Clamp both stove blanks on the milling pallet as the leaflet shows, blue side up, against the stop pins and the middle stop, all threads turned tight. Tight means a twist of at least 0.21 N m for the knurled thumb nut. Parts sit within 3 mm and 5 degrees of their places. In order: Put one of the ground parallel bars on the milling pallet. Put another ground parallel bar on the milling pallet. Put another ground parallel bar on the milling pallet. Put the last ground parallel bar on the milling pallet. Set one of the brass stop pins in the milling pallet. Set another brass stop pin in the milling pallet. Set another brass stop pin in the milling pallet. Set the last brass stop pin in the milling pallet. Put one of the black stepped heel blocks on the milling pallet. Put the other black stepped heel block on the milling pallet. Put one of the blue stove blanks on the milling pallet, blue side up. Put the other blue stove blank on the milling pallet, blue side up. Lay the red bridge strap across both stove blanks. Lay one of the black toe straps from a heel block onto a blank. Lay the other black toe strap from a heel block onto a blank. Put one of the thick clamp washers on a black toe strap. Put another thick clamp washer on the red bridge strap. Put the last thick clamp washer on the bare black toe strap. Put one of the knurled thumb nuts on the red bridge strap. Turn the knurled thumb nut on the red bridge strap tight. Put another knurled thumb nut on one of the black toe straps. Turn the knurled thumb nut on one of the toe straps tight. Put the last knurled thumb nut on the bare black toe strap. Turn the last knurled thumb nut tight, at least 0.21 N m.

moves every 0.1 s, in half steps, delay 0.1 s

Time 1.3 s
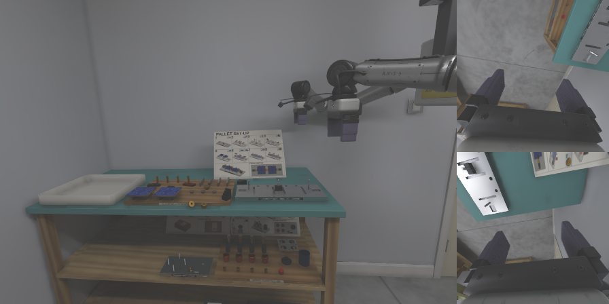C512 R593526540500600500509500600094e659510577 L583527411500600500510500600094e641491354

hold
B500500506
B500500520
B500500538
B500500553
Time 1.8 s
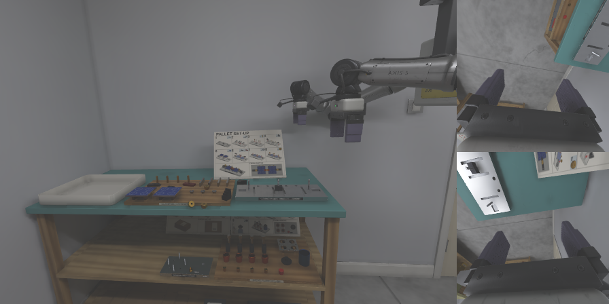C512 R591526535500600500506500600094e657510575 L585527406500600500506500600094e643491352

B500500562
B500500561
B500500553
B500500537
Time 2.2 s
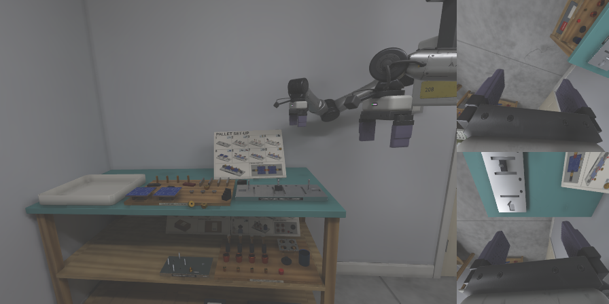C512 R581526510500600500489500599094e640510562 L597527382500600500489500599094e663491339

B500500518
hold
hold
hold
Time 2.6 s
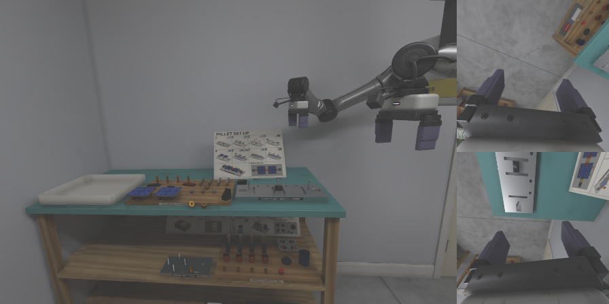C512 R579526503500600501484499599094e634510555 L601527376500600500485500599094e671491335

hold
R519502493490506501500e509504516
R540506484480512501500e522508536
R568512474468518500500e536510558
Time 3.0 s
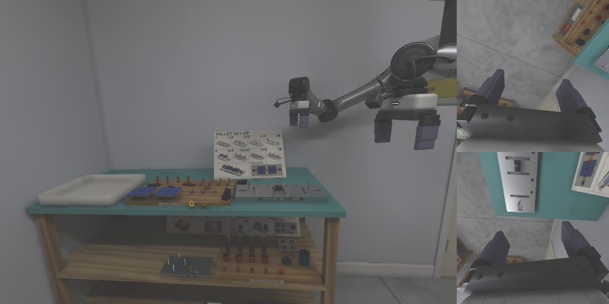C512 R581526502499600496487504599094e634511557 L601527376500600500485500599094e671491335

R588514463458522498500e547512573
R601516457450526495500e562530568
R607516456447528493500
R608514454446528490500
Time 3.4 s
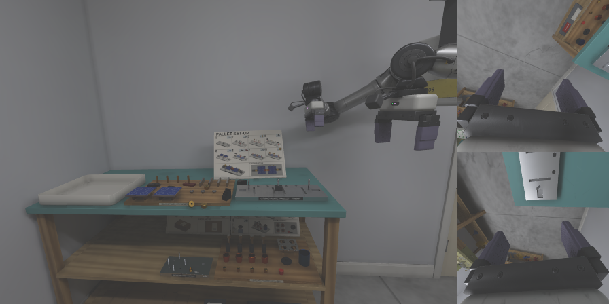C512 R599529495497594467503533594094e644514569 L601527376500600500485500599094e671491335

R607512456447526489500
R606512458447524486500
R607514456445522485500
R607512456446520483500
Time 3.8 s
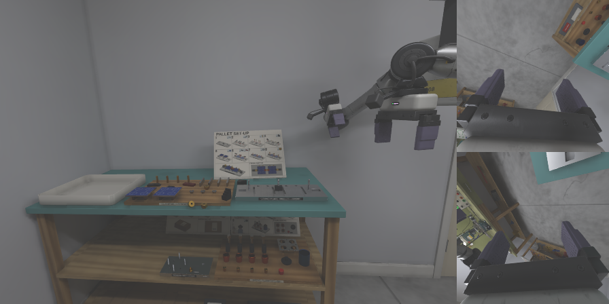C512 R621531486495576436522564574094e662526578 L601527376500600500485500599094e671491335

R606510458447518482500
R602510463448516480500
R501496503500500500500
hold
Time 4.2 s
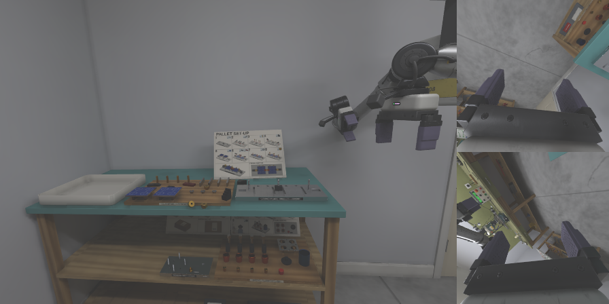C512 R630533481494565424530574560094e675533580 L601527376500600500485500599094e671491335

hold
R499500504500500500500
hold
hold
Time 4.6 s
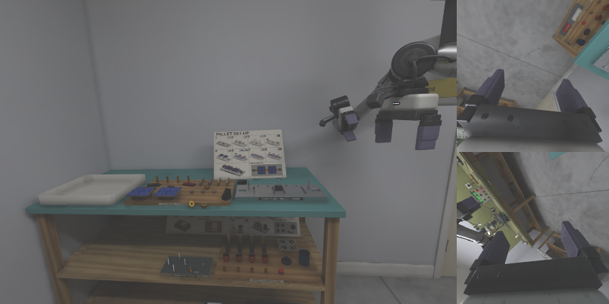C512 R631532481494564423530574560094e675533580 L601527376500600500485500599094e671491335

R501500503e505512489
Re509520482
Re509520482
hold
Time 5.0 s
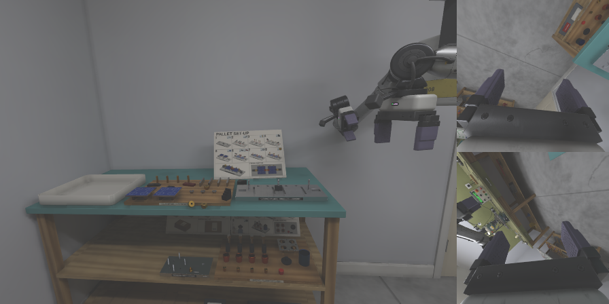C512 R631532481494564424530574560094e676535579 L601527377500600500485500599094e671491335

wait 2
R500500500
hold
R503500499498500499500
R508502496496500495500e511510495
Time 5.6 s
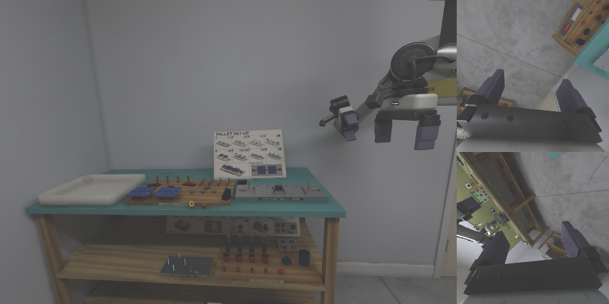C512 R631532481494564424530574560094e677536578 L601527376500600500485500599094e671491335

R517506492492500490500e521520487
R524508490488498485500e531528482
R532510488483498482500e542534480
R537510488478500478500e556538475
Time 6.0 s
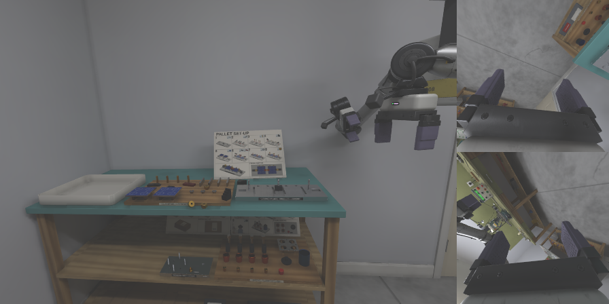C512 R634533480498561420535575556094e680540575 L601527376500600500485500599094e671491335

R544512489476502474500e568542471
R546510492474502471500e578542466
R549510495471504468500e592542460
R550510500467508466500e606538458
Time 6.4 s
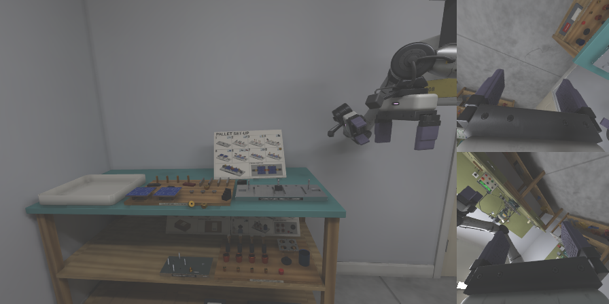C512 R642535478507546412548576544094e693548570 L601527376500600500485500599094e671491335

R552510506469510464500e614532456
R550510515467512463500e621522453
R549510521467516463500e626512452
R549514528467520466500e632500451
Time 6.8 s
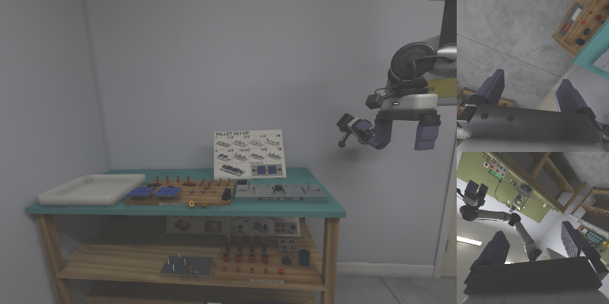C512 R653537479509522403569569522094e716554561 L601527376500600500485500599094e671491335

R547514534469522467500e630488450
R546514538472522467500e626478449
R546512543475524469500e617470451
R546514546477526473500e611462454
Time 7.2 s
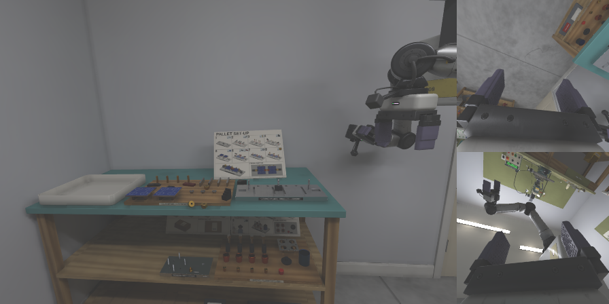C512 R663540486497499400585552497094e743552550 L601527376500600500485500599094e671491335

R544512546481526475500e599458456
R542512545484524477500e587456460
R540510541486522481500e575456464
R536508536490520483500e562460469
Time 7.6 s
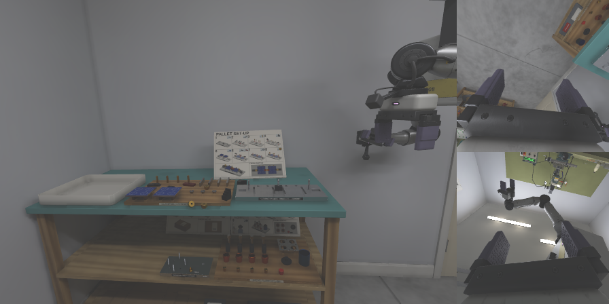C512 R672543495478487403591534475094e764544541 L601527376500600500485500599094e671491335

R529506529492516487500e547466474
R522504522494512491500e532474481
R514502514497508493500e521482487
R507502507
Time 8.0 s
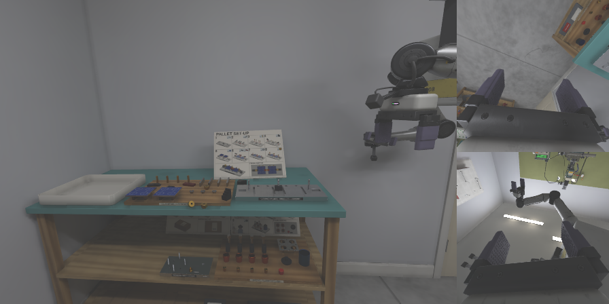C512 R678544502465484408589523462094e775537536 L601527376500600500485500599094e671491335

hold
hold
R498498499
R500490500e498492499 L500492500e500490500
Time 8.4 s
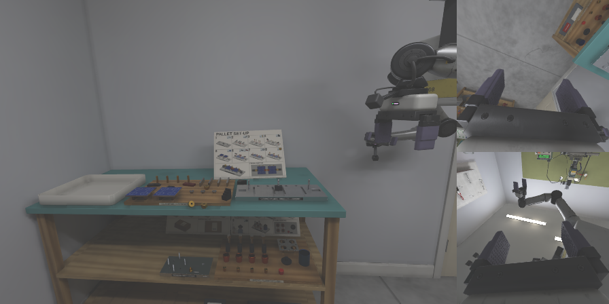C512 R679544503463484408589522460094e776536535 L601527376500600500485500599094e671491335

R500476500e498476499 L500476500e500476500
R500462500e500460500 L500460500e500460500
R500450500e501454503 L500450500e500454500
R500444500e502454504 L500444500e498452499
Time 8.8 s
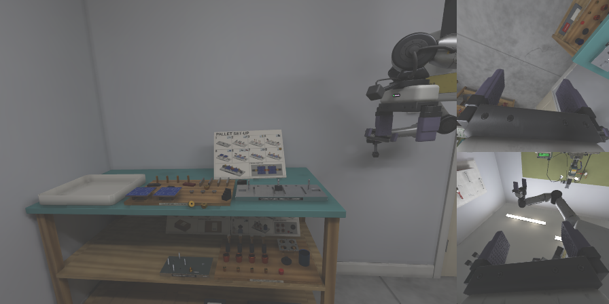C512 R679538503463484408589522460094e776531535 L601521376500600500485500599094e671486335

R500452500e502458501 L500452500e500456500
R500458500e500458500 L500456500e500458500
R500458500e498458499 L500460500e500458500
R500458500e500458500 L500458500e500458500
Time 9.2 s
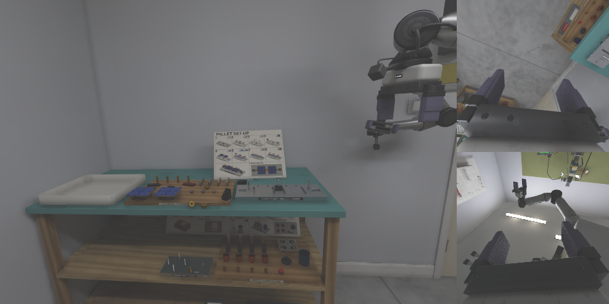C512 R679528503463485408589522460094e776522535 L601511376500600500485500599094e671477335

R500462500e498460499 L500462500e500460500
R500464500e498460499 L500464500e500460500
R500472500e497460498 L500472500e502464501
R500486500 Le503478499
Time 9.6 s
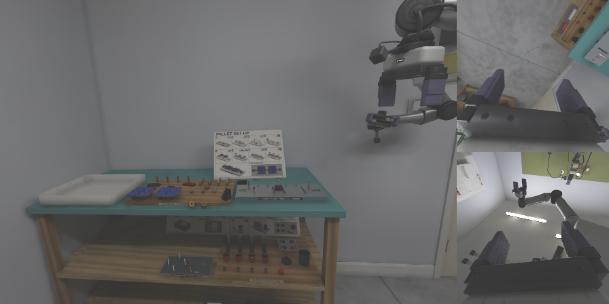C512 R679520503463484408589522460094e776514535 L601503376500600500485500599094e671468335

hold
L500500500
hold
hold
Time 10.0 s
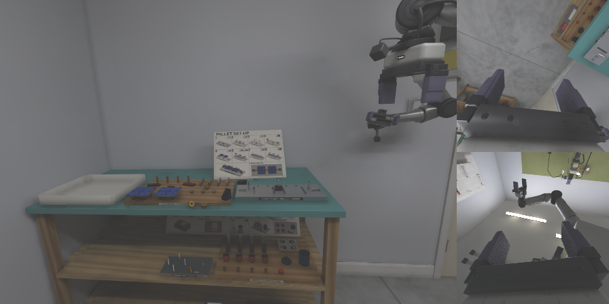C512 R679519503463484408589522460094e776511535 L601503376500600500485500599094e671466335

hold
B503499497
B507498492
B513497485
B518496479
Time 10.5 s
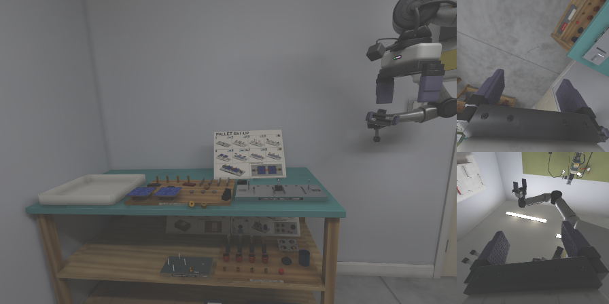C512 R678519503462485409589522459094e775511535 L599503378500600500486500599094e669466336

B524494472
B529493467
B535493461
B540494456
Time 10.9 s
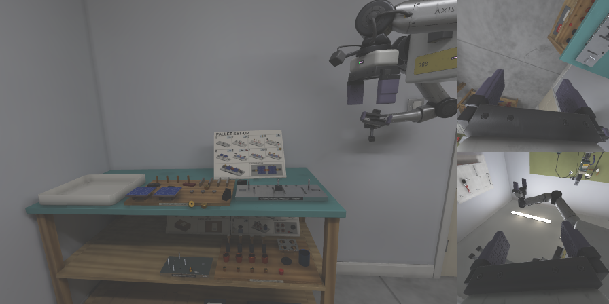C512 R672519508455485412586522453094e771511532 L584503389500600500493500600094e650466342

B546494451
B552494446
B557496442
B561498438
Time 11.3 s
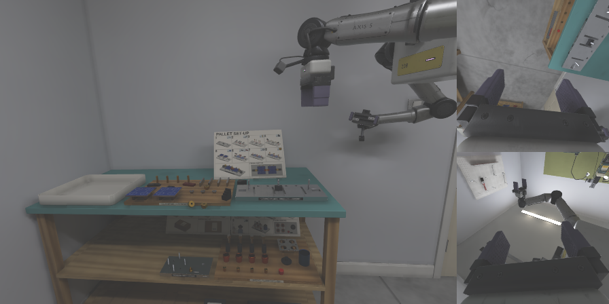C512 R660519516444485419578522442094e761511526 L556503410500600500507500600094e615466354

B565501435
B569504432
B573507429
B575511428
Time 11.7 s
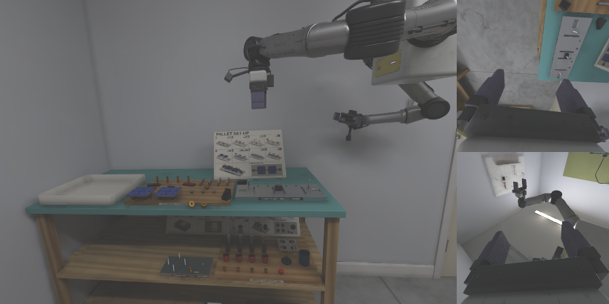C512 R643519525430485430566522428094e744511517 L521503440500600500525500597094e569466374

B575516427
B575520426
B574524425
B572527426
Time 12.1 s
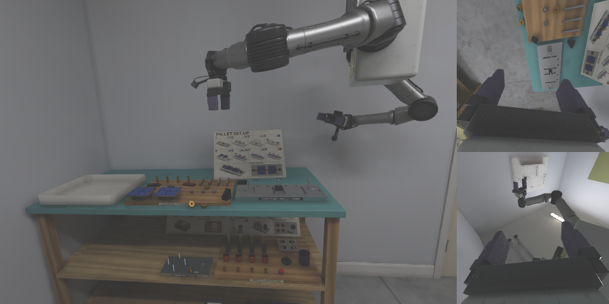C512 R623519534417485446550522416094e721511504 L487502475500600500544500590094e520466402

B570530427
B566533429
B562536430
B556537433
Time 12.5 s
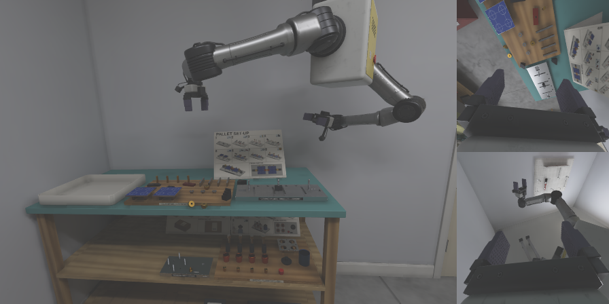C512 R605519540408485465531522408094e694511491 L459502512500600500562500578094e477466432

B551537436
B547536440
B541535444
B535534449
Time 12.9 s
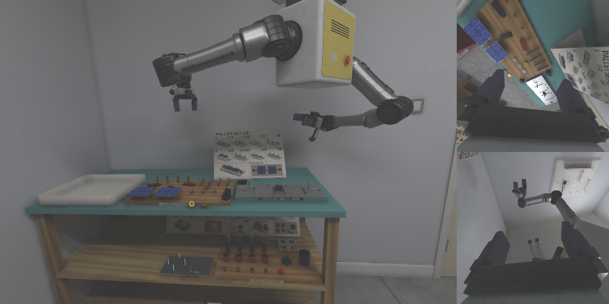C512 R590519543403485483514522403094e669511478 L441502542500600500575500566094e444466461

B530531453
B526528458
B521525463
B517521469
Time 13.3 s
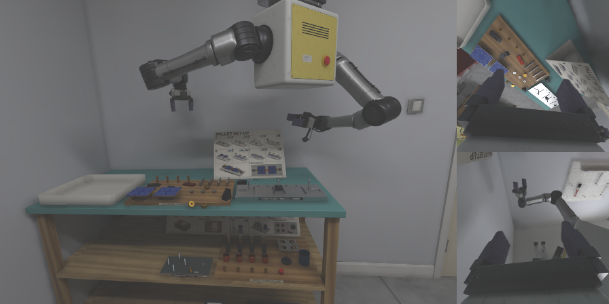C512 R580519544401484496501522402094e650511469 L433502563500600500584500555094e425466482

B513517476
B509513482
B506509488
hold
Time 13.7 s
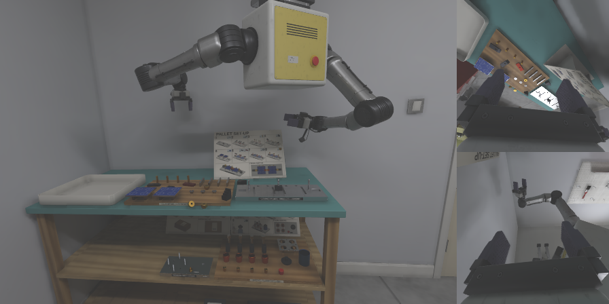C512 R575519543401484503493522403094e639511463 L430502573500600500588500548094e415466493

hold
hold
hold
hold
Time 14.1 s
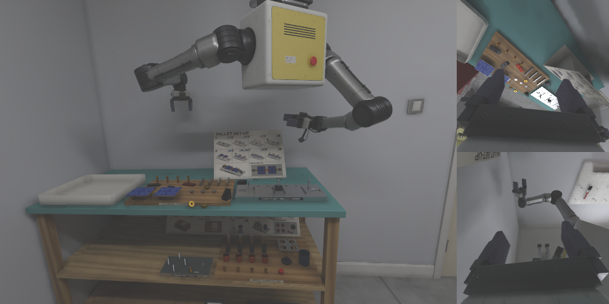C512 R575519543401485504492522403094e638511463 L430502575500600500588500547094e414466495

R519506496506500492500 L509516489500504500460
R543514493511502481500 L518534476500508500460
R578524485518502466500 L532562459500512500460
R602532482523500455500 L540580447500516500500
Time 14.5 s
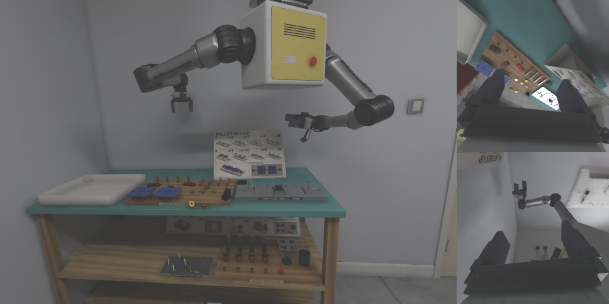C512 R579521542401490504493526404094e640508462 L431505573500600500589500545094e414467493

R622538480528496447500e547442476 L551594438500520500500
R629540481531494444500e502468472 L555600433500522500460
R633540478532490442500e466494472 L554602430498522499460
R635542475530488441500e461506479 L555604429498522499460
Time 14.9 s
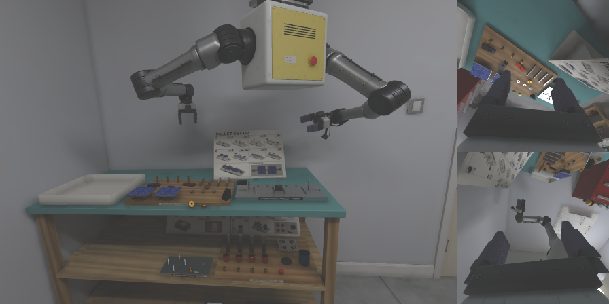C512 R602528538403525504508543410094e648498457 L441524561499600500594500533069e414475484

R635542478529484440500e485498490 L556602431501522498464
R638542477526482440500e514480493 L554604430500522500500
R640540478525478442500e523476494 L554602430500522500500
R641540477523474441500e513488499 L556602431500522500500
